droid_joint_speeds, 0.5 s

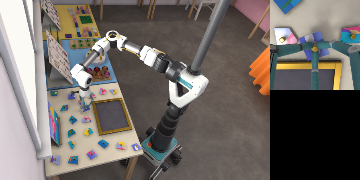R joints 105 81 -120 92 -89 72 -19, 455 -485 57, 0 0 -100, -87 -50 0, 8, tips 0 -10 199, 9 5 200, -9 6 199. Torso joints 330. Base. Camera 1061 311 1328, -58 -39 -72, -67 72 16

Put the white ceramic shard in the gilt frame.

[-0.05, -0.17, 0.03, 0.31, -0.07, -0.02, 2.01, 1.00, 0.000, 0.002, 0.000, -0.004, -0.002, -0.002, 0.003, -0.003, -0.001, 0.003, 0.000, 0.000, 0.000]
